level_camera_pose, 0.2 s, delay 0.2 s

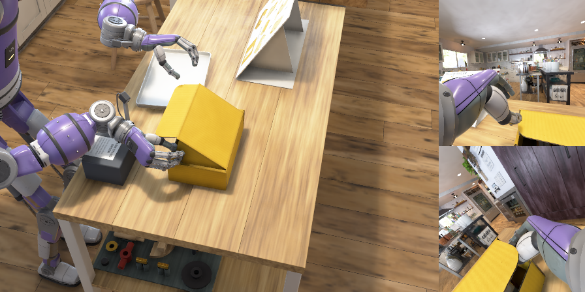R -95 976 902, 92 36 13, 14 0 -99, 0, tips 15 37 124, 20 51 125, 5 51 125, -12 48 121. L -88 887 1143, 59 67 -45, -81 50 -30, 44, tips 15 -17 125, 21 -76 125, 4 -76 125, -13 -77 122. Base. Camera 1088, 1 72 69, 100 -1 0
R476744476592536513514500401000t500500500i500500500m500500500r500500500 L478722536559567455419550470044t500500500i500500500m500500500r500500500 B500500500

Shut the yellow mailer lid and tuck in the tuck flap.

R476744476592536514515500401000t499513496i499489495m500499499r500500499 L475721513551581472419557516044r500500499
